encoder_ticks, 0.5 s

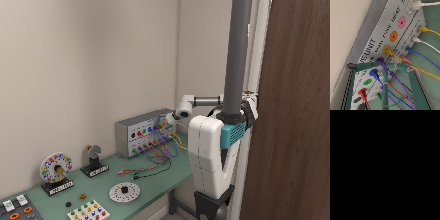R joints 63 81 -70 107 -131 44 46, 638 -424 155, 77 -6 -64, -64 5 -77, 16, tips 0 -22 199, 7 7 200, -8 6 200. Torso joints 400. Base. Camera -272 614 716, 61 -74 -29, -77 -64 2
2770,2967,1255,3270,563,2548,2576,16,0,-22,199,7,7,200,-8,6,200,400,0,0,2048

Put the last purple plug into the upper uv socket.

2773,2953,1259,3250,558,2539,2570,5,0,-22,199,-4,2,196,4,2,196,400,0,0,2048
